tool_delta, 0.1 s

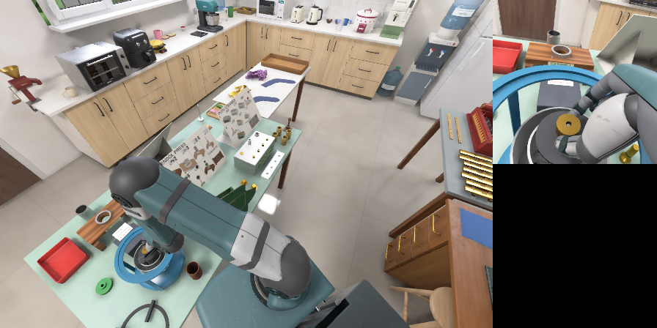R -404 842 270, -40 87 -28, -59 -1 81, 11, tips 13 29 124, 16 64 125, 6 45 62. Base. Camera 1063, 0 76 66, 100 0 0

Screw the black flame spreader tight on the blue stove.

R499501500498505504489t505522492i503478492m500500500 B500500500
